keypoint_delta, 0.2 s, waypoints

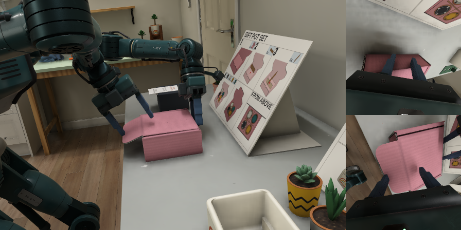R -131 280 726, 42 90 7, 90 -43 11, 82. L 39 310 762, 0 91 -42, 14 -41 -90, 41. Base. Camera 363, -3 35 94, 100 10 0

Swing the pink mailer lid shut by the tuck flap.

R503516501513498501502495500 L499500499498503504499499496 B500500500
